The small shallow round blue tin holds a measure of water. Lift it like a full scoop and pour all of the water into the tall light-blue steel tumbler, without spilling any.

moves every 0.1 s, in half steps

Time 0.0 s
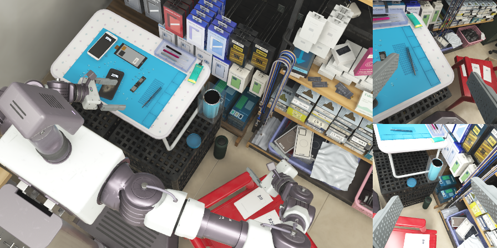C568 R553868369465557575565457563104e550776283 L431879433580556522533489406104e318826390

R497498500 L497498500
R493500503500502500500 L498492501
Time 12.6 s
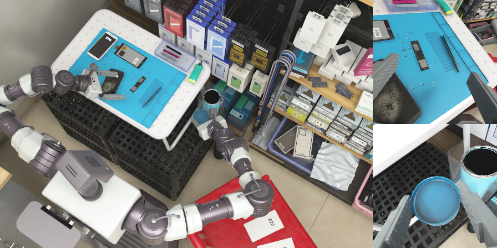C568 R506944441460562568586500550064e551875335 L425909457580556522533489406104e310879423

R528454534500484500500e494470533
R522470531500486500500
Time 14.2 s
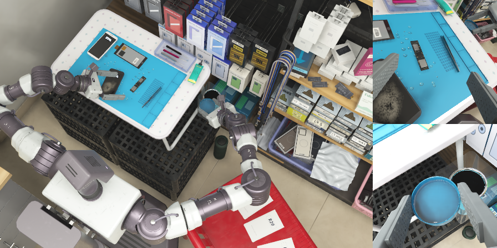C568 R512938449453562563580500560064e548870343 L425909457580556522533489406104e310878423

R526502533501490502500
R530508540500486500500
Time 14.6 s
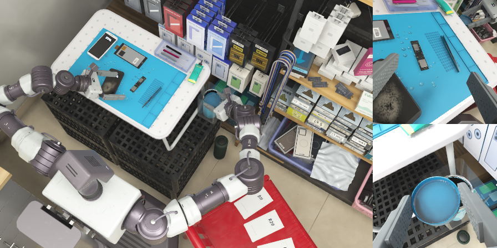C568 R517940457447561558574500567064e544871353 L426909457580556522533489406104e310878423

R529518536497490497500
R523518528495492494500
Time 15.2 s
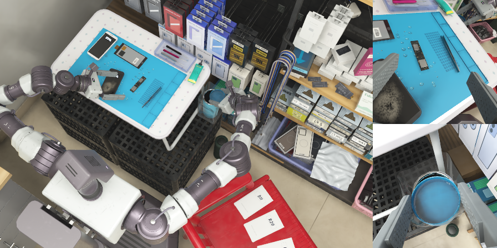C568 R522947463449570550569498573064e533872368 L425909457580556522533489406104e310878423

R502524496490496485500
R503514497493496485500
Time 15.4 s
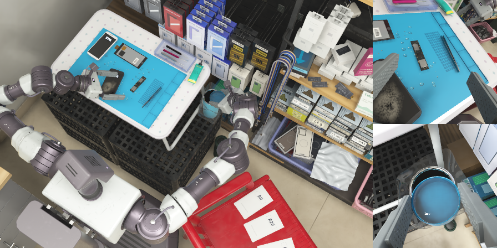C568 R522950463452574547568497574064e531872370 L425909457580556522533489406104e310878423

R502508499493496485500
R502502499493496488500
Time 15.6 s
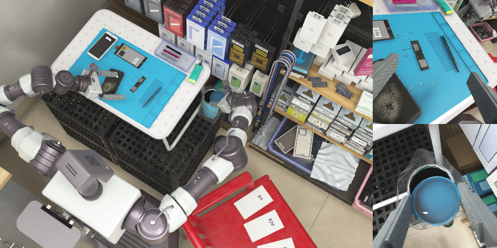C568 R522950463455578545567496575064e529871372 L425909457580556522533489406104e310878423

R500498497493496488500
R500498497494496487500
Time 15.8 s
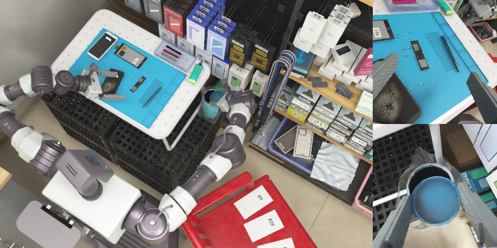C568 R523950463458580542565495576064e528869374 L425909457580556522533489406104e310878423

R502496496493494485500
R503496497492494483500
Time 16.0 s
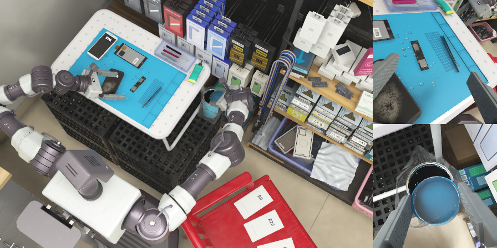C568 R523950463461583539563493577064e526867376 L425909457580556522533489406104e310878423

R503496497492492481500
R503496500494492479500
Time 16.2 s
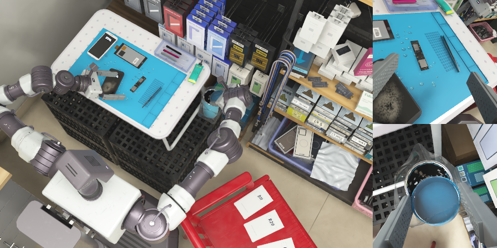C568 R523950463466587536561491579064e524866378 L425909457580556522533489406104e310878423

R503496500494488477500
R504496502493486472500
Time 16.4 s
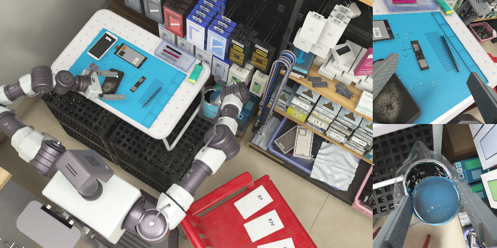C568 R524950463471590533557488581064e522864380 L425909457580556522533489406104e310878423

R504494502495484468500e460488530
R504494502498482466500
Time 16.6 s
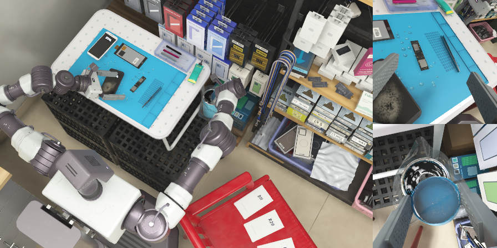C568 R524950464479593531551484584064e518862382 L425909457580556522533489406104e310878423

R504492502501480466500e474490516
R503492503502478465500e480490514
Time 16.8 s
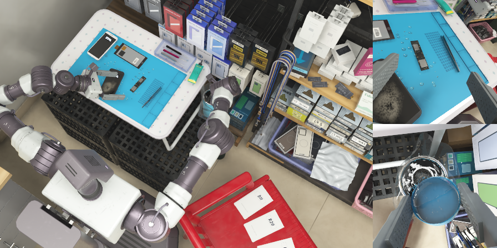C568 R524949465488595530543478588064e516860384 L425909457580556522533489406104e310878423

R500492503504478466500e486486508
R498492504506476467500e493480503
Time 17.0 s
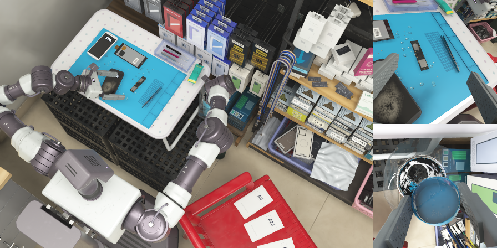C568 R524948465496595530533473590064e515859384 L425909457580556522533489406104e310878423

R500490503509476467500e506486495
R499488506513474469500e511486491
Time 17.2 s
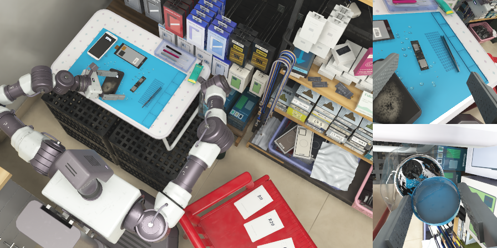C568 R524948466504594534522466591064e516856384 L425909457580556522533489406104e310878423

R500490503515476470500
R500488503516476472500
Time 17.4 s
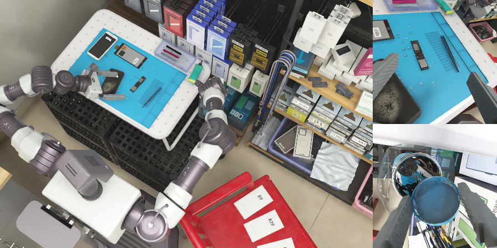C568 R524947467510592539511460591064e517854382 L425909457580556522533489406104e310878423

R497484503517474473500
R497484503517474473500
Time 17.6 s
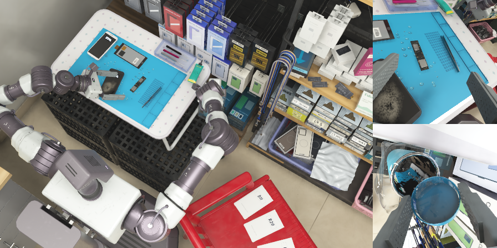C568 R524945467514588545500455589064e519852381 L425909457580556522533489406104e310878423

R497480503520474474500
R496480501520474474500
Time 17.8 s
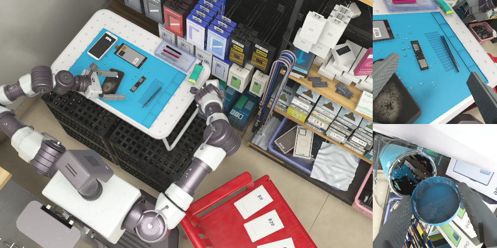C568 R523944467518584552488450586064e521850379 L425909457580556522533489406104e310878423

R497474500521476475500
R494472499521476475500
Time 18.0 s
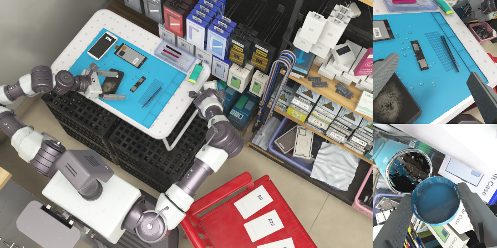C568 R523941468520578559477446581064e523849377 L425909457580556522533489406104e310878423

R495466497521478472500
R496462495522480470500
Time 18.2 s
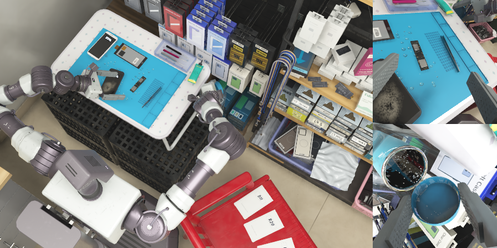C568 R523938468523572566466443574064e524847375 L425909457580556522533489406104e310878423

R498456494521484468500
R499454493517488471500
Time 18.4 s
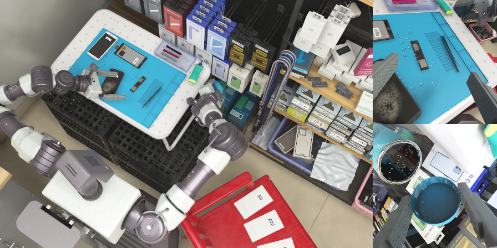C568 R522934467526565572456442569064e525845374 L425909457580556522533489406104e310878423

R501460494512494477500
R499472496507498484500
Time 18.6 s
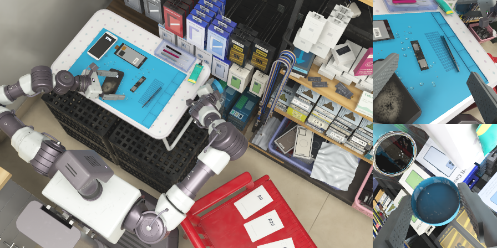C568 R522931467529560574451443566064e525843373 L425909457580556522533489406104e310878423

R500484497505500491500
hold
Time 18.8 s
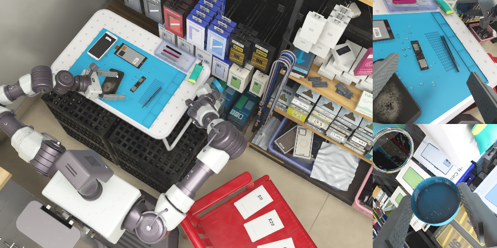C568 R522930467531558575449443565064e524842374 L425909457580556522533489406104e310878423

hold
hold
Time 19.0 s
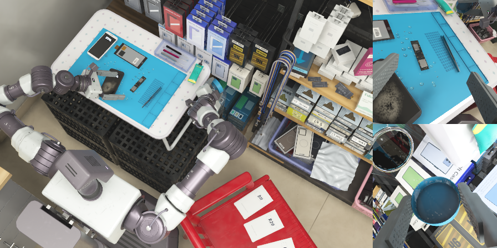C568 R522930467531558575449443565064e524842374 L425909457580556522533489406104e310878423

hold
hold
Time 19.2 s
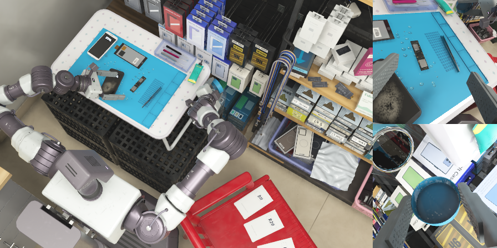C568 R522930467531558575449443565064e524842374 L425909457580556522533489406104e310878423

hold
hold
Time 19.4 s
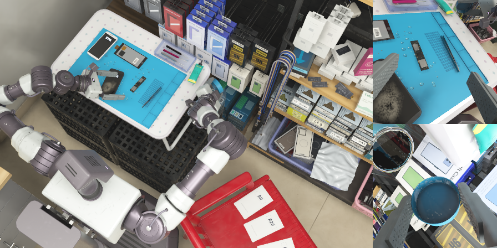C568 R522930467531558575449443565064e524842374 L425909457580556522533489406104e310878423

hold
hold
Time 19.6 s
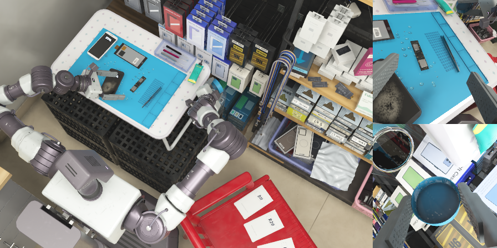C568 R522930467531558575449443565064e524842374 L425909457580556522533489406104e310878423

hold
hold
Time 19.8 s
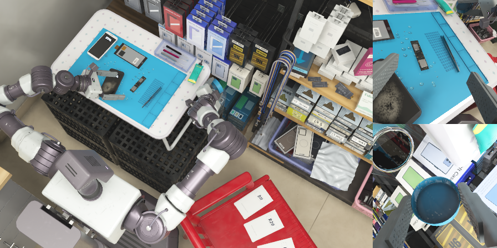C568 R522930467531558575449443565064e524842374 L425909457580556522533489406104e310878423

hold
hold
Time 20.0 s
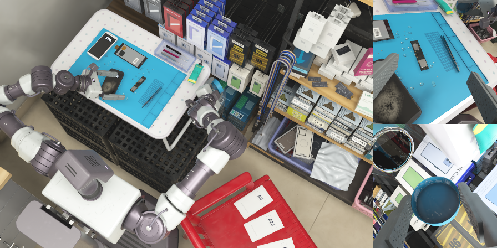C568 R522930467531558575449443565064e524842374 L425909457580556522533489406104e310878423

hold
R500504500497500505500
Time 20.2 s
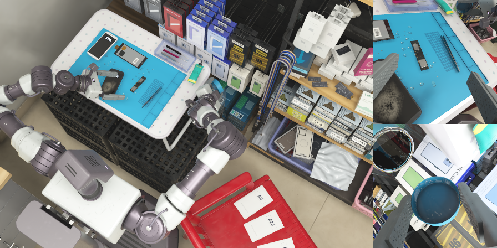C568 R522930467531558575449443565064e524842374 L425909457580556522533489406104e310878423

R500512500493502513500
R501530502487506526500
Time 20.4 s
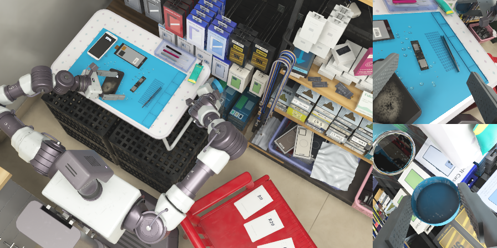C568 R522931467528562573453443567064e525842374 L425909457580556522533489406104e310878423

R503546503480512536500
R505552503474522541500
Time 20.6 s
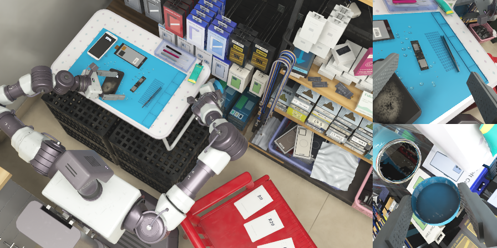C568 R523936468523570567463442573064e525844374 L425909457580556522533489406104e310878423

R506550501470530542500
R505538496470536539500
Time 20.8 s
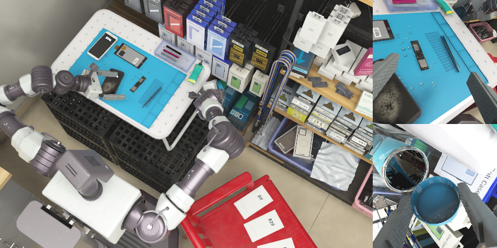C568 R523941468520580557479446582064e524847376 L425909457580556522533489406104e310878423

R504528492470538539500
R505514491471538541500
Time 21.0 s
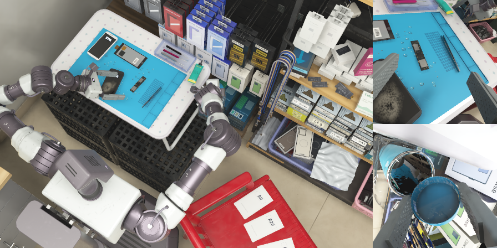C568 R524944467516587547496453588064e521850379 L425909457580556522533489406104e310878423

R506506488473538543500
R503500487478538543500
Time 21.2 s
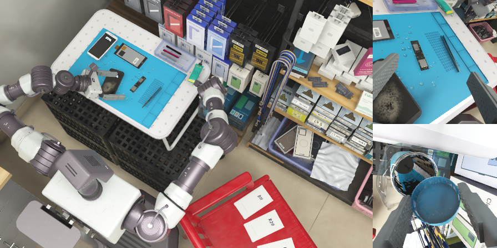C568 R524944466508592537514462591064e518852381 L425909457580556522533489406104e310878423

R499502486481538546500
R499500486485536548500
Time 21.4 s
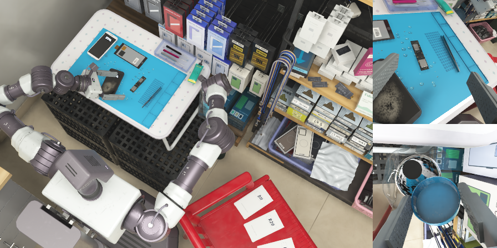C568 R524945465498595531530471591064e517855383 L425909457580556522533489406104e310878423

R499500486490534552500
R496498485499532552500
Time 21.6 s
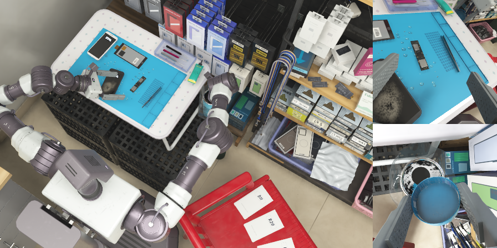C568 R524945464486595529545480587064e516858384 L425909457580556522533489406104e310878423

R494498487504530553500
R493496488511526555500
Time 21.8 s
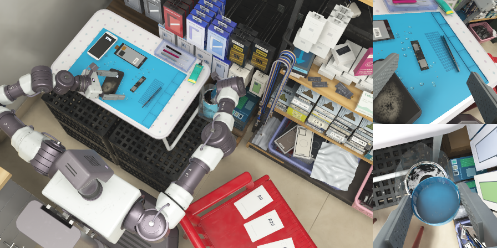C568 R523944464473590533556487582064e519862382 L425909457580556522533489406104e310878423

R490492490517524556500
R488490489524522555500
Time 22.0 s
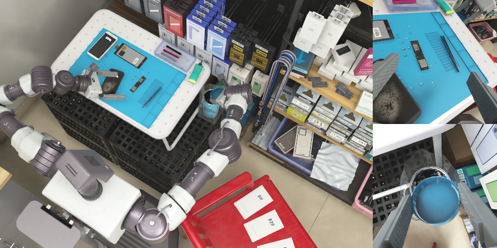C568 R522944463460582540564494577064e524866378 L425909457580556522533489406104e310878423

R483486483527520553500
R472480466525520541500
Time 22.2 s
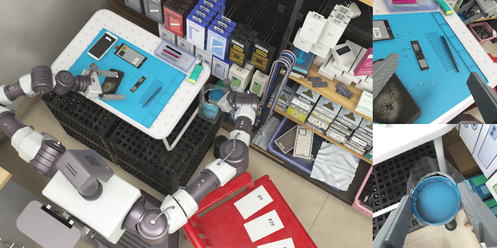C568 R521943461450571550570498572064e532871369 L426909457580556522533489406104e310878423

R460472447520520528500e578572370
R446472430514524514500e567576364
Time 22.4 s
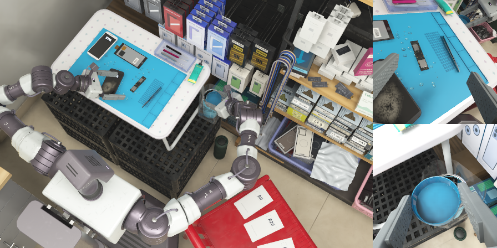C568 R517940456449564558575500566064e540877357 L426909457580556522533489406104e310878423

R439482415508528507500
R437508412504530502500
